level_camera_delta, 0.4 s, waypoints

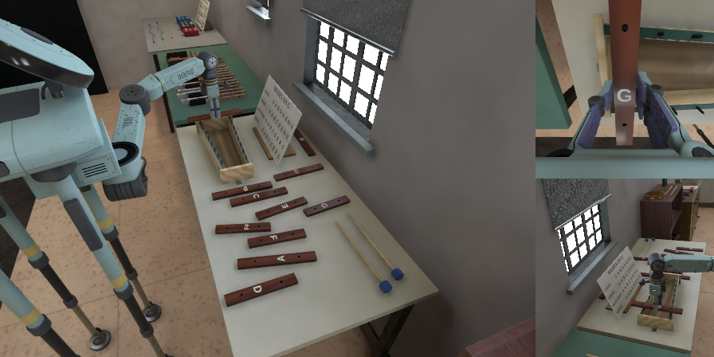R -261 701 1357, 0 100 0, 33 0 -94, 31. Base. Camera 819, -1 63 77, 100 1 0

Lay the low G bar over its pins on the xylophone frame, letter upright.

R499510500500500500469
